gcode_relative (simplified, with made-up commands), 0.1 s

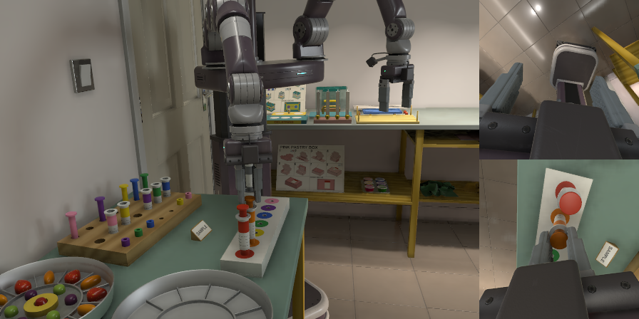R 568 -421 142, 9 -6 -99, -41 -91 2, 23. L 436 204 251, 0 0 -100, 0 -100 0, 94. Base. Camera 1252 -848 450, -83 49 -27, 52 85 -5

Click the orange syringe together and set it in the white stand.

T1 G91 G1 X-0.1 Y0.3 Z-0.3 A0.0 B0.0 C0.0 S35.4
